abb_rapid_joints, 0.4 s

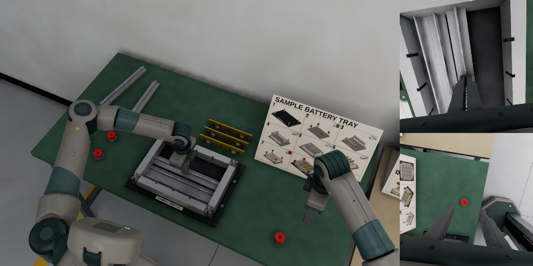R joints 118 63 -94 110 -70 105 -40, 505 -380 327, 0 0 -100, -100 0 0, 60. L joints 92 29 -104 102 -91 77 -18, 595 119 52, 0 0 -100, 100 0 0, 4. Torso joints 668. Base. Camera -84 -341 1455, 51 28 -81, 45 -89 -3
T_ROB_R: MoveAbsJ [118.3,62.8,-93.7,110.5,-70.0,105.2,-40.0], vmax, fine, tool0;
T_ROB_R: g_MoveTo 60.3;
T_ROB_L: MoveAbsJ [92.2,29.4,-104.0,101.8,-91.2,76.7,-17.8], vmax, fine, tool0;
T_ROB_L: g_MoveTo 3.5;
Set_torso [667.6];
Set_base [0.0,0.0,0.0];

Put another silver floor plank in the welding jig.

T_ROB_L: MoveAbsJ [91.3,29.5,-104.5,102.3,-92.3,76.1,-17.2], vmax, fine, tool0;
T_ROB_L: g_MoveTo 0.0;
